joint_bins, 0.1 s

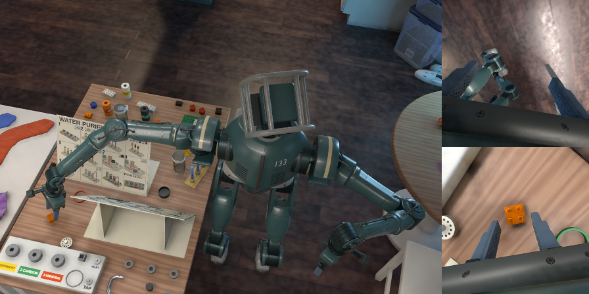R joints 89 91 -127 50 -60 41 -10, 286 -797 49, 27 -23 -93, -64 -77 0, 48. L joints 72 67 -56 127 95 -108 -66, 347 278 242, 0 0 -100, 83 -56 0, 110. Torso joints 374. Base. Camera 908 -37 1567, -58 -8 -81, -19 98 4

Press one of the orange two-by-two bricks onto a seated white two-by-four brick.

117 120 124 119 150 123 117 110 128 128 128 128 128 128 128 255 128 128 128 128
